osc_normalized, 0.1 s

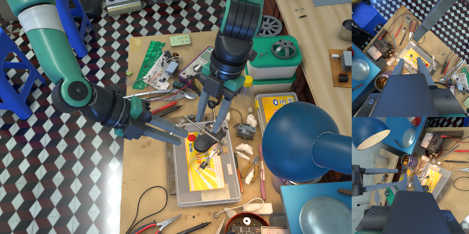R 174 36 348, 10 76 -65, 26 -65 -72, 16. L 143 106 346, 25 -25 -93, -71 -71 0, 36. Base. Camera 514 39 962, -54 -1 -84, 9 99 -6

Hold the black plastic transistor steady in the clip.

[0.000, 0.000, -0.059, 0.000, 0.000, 0.000, 0.61, 0.001, 0.000, -0.060, 0.000, 0.000, 0.000, 0.09, 0.000, 0.000, 0.000]
